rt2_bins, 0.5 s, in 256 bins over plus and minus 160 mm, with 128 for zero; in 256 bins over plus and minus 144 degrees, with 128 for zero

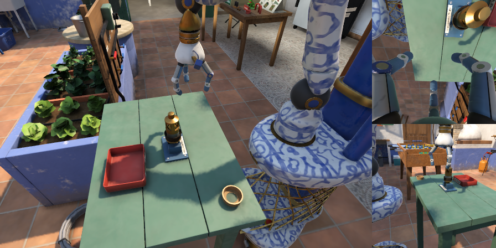R 433 -128 1009, 0 0 -100, 87 -49 0, 85, tips 0 -55 147, 42 24 147, -42 24 147. Base. Camera 572 439 1359, -16 -73 -67, -97 23 -2

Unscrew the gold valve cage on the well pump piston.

0 151 154 137 128 128 77 151 128 139 128 121 124 127 135 124 127 128 128 128
